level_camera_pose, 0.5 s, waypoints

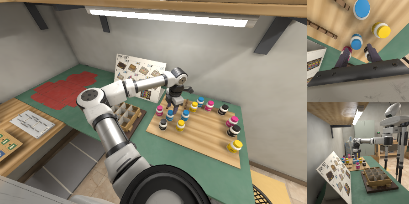R 111 501 431, -1 100 -1, 37 0 -93, 54. Base. Head 14 46. Camera 623, 0 72 70, 100 0 0
R528625358499600499537500407054 B500500500 E500500

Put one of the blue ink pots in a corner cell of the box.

R527635359499600500537500407054
